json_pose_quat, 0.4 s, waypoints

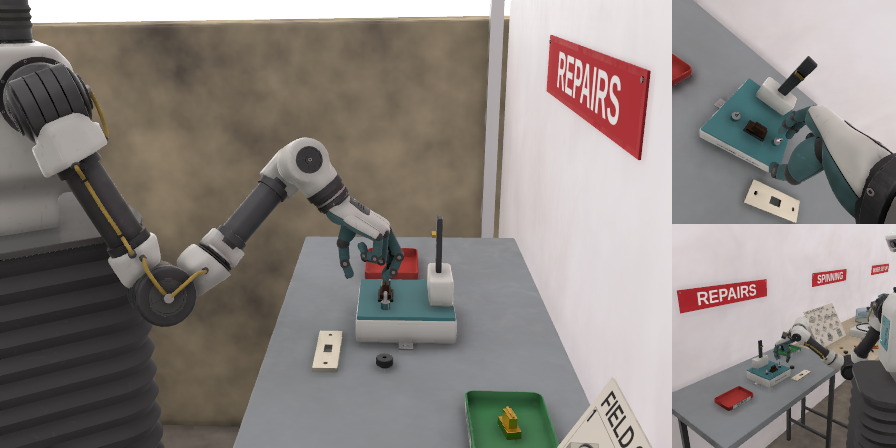R 474 -334 115, -1 0 -100, 83 -56 -1, 47, tips 15 16 124, 24 78 125, 6 78 125, -10 40 66, -21 39 60. Base. Camera -153 -1356 591, 46 83 -31, 87 -49 -2
{"arm": {"position": [0.474, -0.334, 0.115], "rotation": [0.003, -0.883, -0.469, 0.002], "gripper": 0.047, "thumb": [0.015, 0.016, 0.124], "index": [0.024, 0.078, 0.125], "middle": [0.006, 0.078, 0.125], "ring": [-0.010, 0.040, 0.066], "little": [-0.021, 0.039, 0.060]}, "base": [0.000, 0.000, 0.000]}

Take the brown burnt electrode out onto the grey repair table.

{"arm": {"position": [0.520, -0.318, 0.119], "rotation": [0.001, -0.883, -0.469, 0.001], "thumb": [0.015, 0.015, 0.124], "index": [0.024, 0.077, 0.125], "middle": [0.006, 0.079, 0.125], "little": [-0.022, 0.039, 0.059]}}
